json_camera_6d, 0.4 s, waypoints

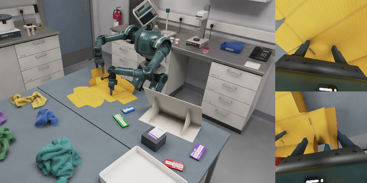R -352 -197 2051, 4 89 45, -65 -31 70, 95. L -225 0 1910, -6 85 52, 8 -52 85, 75. Base. Camera 1028, 4 -85 -53
{"right": {"position": [-0.352, -0.197, 2.051], "rotation": [-0.762, 0.318, -0.564, -0.646, -0.315, 0.696], "gripper": 0.095}, "left": {"position": [-0.225, 0.000, 1.910], "rotation": [-0.995, -0.090, 0.037, 0.078, -0.520, 0.851], "gripper": 0.075}, "base": [0.000, 0.000, 0.000]}

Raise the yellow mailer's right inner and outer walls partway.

{"right": {"position": [-0.327, -0.205, 2.011], "rotation": [-0.763, 0.318, -0.563, -0.640, -0.249, 0.727], "gripper": 0.066}, "left": {"position": [-0.223, 0.013, 1.918], "rotation": [-0.996, -0.085, 0.039, 0.078, -0.520, 0.850], "gripper": 0.075}, "base": [0.000, 0.000, 0.000]}
